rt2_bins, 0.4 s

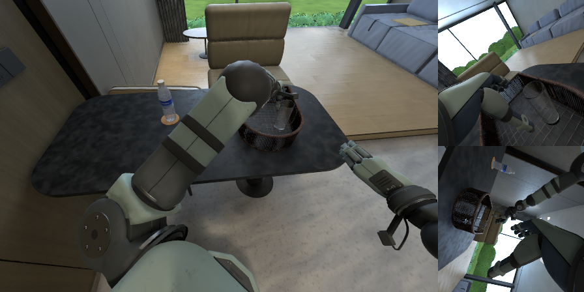R 520 -81 276, 88 14 -46, -1 96 28, 81, tips 12 -11 103, 18 89 104, 3 90 105, -10 90 102. L 743 226 205, 38 -18 -91, -88 -36 -29, 81, tips 12 10 103, 18 -89 104, 4 -89 106, -10 -90 103. Camera 114 47 628, 49 40 -77, 63 -78 0

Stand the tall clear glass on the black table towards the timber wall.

0 128 128 128 128 128 128 0 128 128 128 128 128 128 128 128 128 128 128 128 151 108 129 144 135 113 0 128 128 128 128 128 128 128 128 128 128 128 128
